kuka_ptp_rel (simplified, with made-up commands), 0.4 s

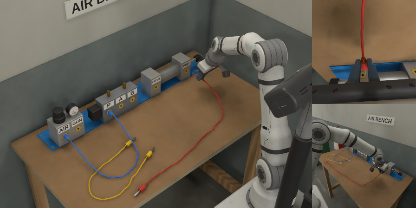R joints 22 20 103 19 35 -39, 621 -184 76, 43 3 -90, -5 100 1, 14. Torso joints 336. Base. Camera -517 1037 1314, 58 -50 -64, -64 -77 1

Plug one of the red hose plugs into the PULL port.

PTP_REL {A1 -0.55, A2 3.44, A3 -2.83, A4 -0.88, A5 -1.22, A6 2.43}
GRIP(0.2)
